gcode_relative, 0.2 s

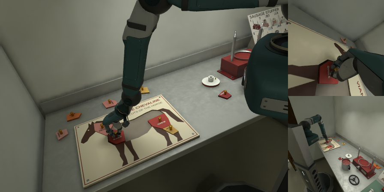R 622 153 33, 0 -3 -100, 96 28 -1, 5, tips 15 35 124, 24 54 125, 7 56 125. Base. Camera 132 556 637, 49 -66 -57, -85 -51 -14

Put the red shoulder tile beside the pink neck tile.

G91 G1 X0.0 Y3.3 Z-0.4 A0.3 B0.1 C0.0 S0.0
M100 (middle) 0.8 1.1 0.9
